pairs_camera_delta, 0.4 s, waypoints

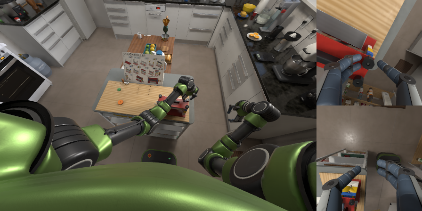R 488 70 713, 0 47 88, 2 88 -47, 36, tips 0 -27 145, 12 26 147, -12 26 147. L 245 -51 869, 1 47 88, 98 -16 8, 36, tips 0 27 145, 12 -26 147, -12 -26 147. Base. Head 8 62. Camera 1825, 0 -47 -88

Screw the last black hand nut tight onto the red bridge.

R: position x=-1 y=+0 z=-1 rotation rx=+0.0 ry=+0.1 rz=+0.0 grip=+1 thumb thumb_x=+0 thumb_y=+0 thumb_z=+0 index index_x=+0 index_y=+0 index_z=+0 middle middle_x=+0 middle_y=+0 middle_z=+0 | L: position x=-1 y=+0 z=+0 rotation rx=+0.1 ry=+0.0 rz=+0.1 grip=-7 thumb thumb_x=+0 thumb_y=-5 thumb_z=+0 index index_x=+0 index_y=+5 index_z=+0 middle middle_x=+0 middle_y=+5 middle_z=+0 | base forward=+0 left=+0 turn_left=+0.0
